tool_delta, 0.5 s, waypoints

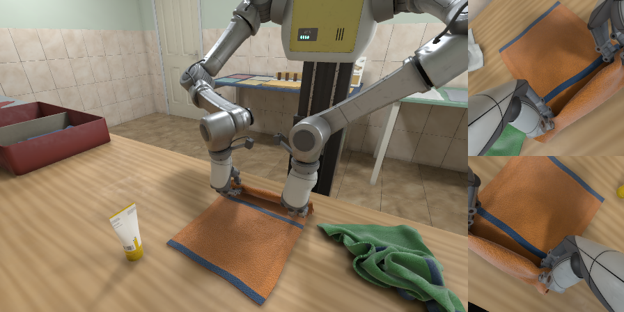R 8 433 638, 41 68 61, -38 73 -56, 0, tips 18 44 133, 26 60 136, 8 59 135, -11 52 131. L 176 432 538, 33 80 50, 45 -60 66, 0, tips 17 -38 135, 25 -54 136, 9 -55 135, -11 -51 131. Base. Camera 473, 0 45 89, 100 1 0

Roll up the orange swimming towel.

R500509496499500500500t505537479i494474488m498487494r500500500 L500482493479499499500t507454476i493526487m496513493r500500500
